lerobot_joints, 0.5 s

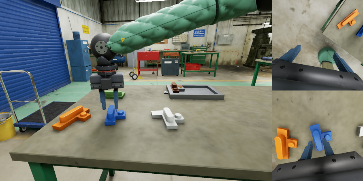R joints 108 14 -111 95 -74 72 86, 749 119 52, 0 0 -100, -19 -98 0, 34. L joints 111 74 -91 119 104 -104 47, 611 427 238, 0 0 -100, 0 -100 0, 110. Torso joints 528. Camera 282 138 262, 92 -24 -32, -26 -97 -3
{"right_j1.pos": 107.7, "right_j2.pos": 13.9, "right_j3.pos": -111.2, "right_j4.pos": 94.7, "right_j5.pos": -73.7, "right_j6.pos": 72.3, "right_j7.pos": 86.3, "right_grip.pos": 31, "left_j1.pos": 111.3, "left_j2.pos": 73.7, "left_j3.pos": -91.2, "left_j4.pos": 119.0, "left_j5.pos": 104.4, "left_j6.pos": -103.5, "left_j7.pos": 46.9, "left_grip.pos": 100, "t1.pos": 528.2}

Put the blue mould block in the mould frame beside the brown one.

{"right_j1.pos": 107.2, "right_j2.pos": 13.8, "right_j3.pos": -111.7, "right_j4.pos": 95.1, "right_j5.pos": -74.8, "right_j6.pos": 71.4, "right_j7.pos": 86.8, "right_grip.pos": 31, "left_j1.pos": 111.3, "left_j2.pos": 73.7, "left_j3.pos": -91.2, "left_j4.pos": 119.0, "left_j5.pos": 104.4, "left_j6.pos": -103.5, "left_j7.pos": 46.9, "left_grip.pos": 100, "t1.pos": 528.3}
